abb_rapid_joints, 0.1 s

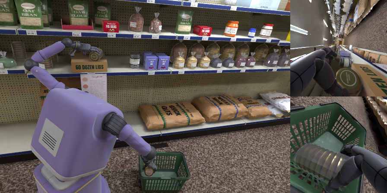R joints 61 35 -90 67 -156 52 -61, 542 -304 233, -14 22 -97, 60 -76 -26, 82, tips 16 -6 106, 26 92 106, 7 92 106. L joints 64 129 9 113 139 -45 -38, 495 337 1099, 73 16 -67, -49 80 -35, 83, tips 17 24 96, 26 -105 98, 7 -105 98. Torso joints 24. Camera -426 -884 1539, 72 51 -47, 62 -78 9
T_ROB_R: MoveAbsJ [61.2,34.6,-90.1,66.8,-156.4,51.9,-60.8], vmax, fine, tool0;
T_ROB_R: g_MoveTo 82.1;
T_ROB_R: Set_thumb [16.3,-5.5,105.7];
T_ROB_R: Set_index [26.3,92.2,106.2];
T_ROB_R: Set_middle [7.2,92.2,106.2];
T_ROB_L: MoveAbsJ [63.7,129.3,9.5,113.4,139.0,-44.7,-38.1], vmax, fine, tool0;
T_ROB_L: g_MoveTo 82.6;
T_ROB_L: Set_thumb [16.9,24.3,96.4];
T_ROB_L: Set_index [26.3,-105.2,98.4];
T_ROB_L: Set_middle [7.2,-105.2,98.4];
Set_torso [24.4];

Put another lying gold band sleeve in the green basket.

T_ROB_R: MoveAbsJ [60.7,31.6,-90.1,60.6,-155.9,48.7,-61.9], vmax, fine, tool0;
T_ROB_R: g_MoveTo 67.3;
T_ROB_R: Set_thumb [14.7,36.4,104.7];
T_ROB_R: Set_index [27.3,63.1,106.3];
T_ROB_R: Set_middle [8.2,75.1,108.3];
T_ROB_L: Set_thumb [16.7,24.5,96.4];
T_ROB_L: Set_index [26.3,-106.2,97.6];
T_ROB_L: Set_middle [7.2,-104.6,98.8];
